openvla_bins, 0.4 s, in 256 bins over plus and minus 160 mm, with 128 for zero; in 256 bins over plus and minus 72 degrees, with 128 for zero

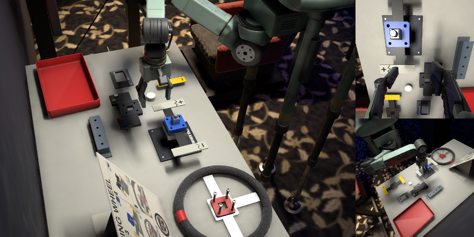R -71 -67 1257, -4 70 72, -94 21 -26, 72. Base. Camera 1844, 4 -70 -71

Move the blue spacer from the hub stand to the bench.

173 158 100 128 128 128 153 128 128 128
